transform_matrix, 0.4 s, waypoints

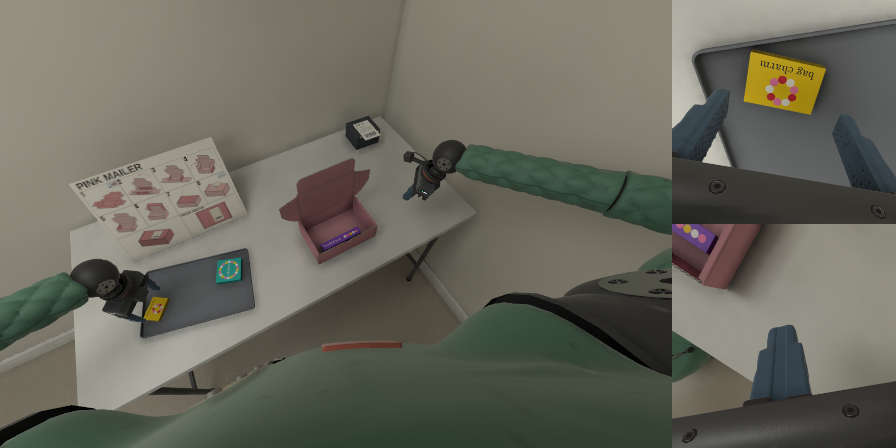R 616 -376 160, 17 30 -94, 88 -48 0, 0. L 476 473 71, 0 0 -100, 95 -33 0, 84. Base. Camera 127 -15 880, 51 -12 -85, -23 -97 0
right matrix: 0.453 0.876 0.168 0.616 0.824 -0.483 0.296 -0.376 0.340 0.004 -0.940 0.160; gripper: 0.000
left matrix: 0.325 0.946 0.004 0.476 0.946 -0.325 0.002 0.473 0.003 0.003 -1.000 0.071; gripper: 0.084
base: 0.000 0.000 0.000

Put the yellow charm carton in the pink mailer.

right matrix: 0.453 0.876 0.168 0.617 0.824 -0.483 0.297 -0.376 0.341 0.004 -0.940 0.160
left matrix: 0.334 0.943 0.003 0.475 0.943 -0.334 0.002 0.472 0.003 0.002 -1.000 0.022
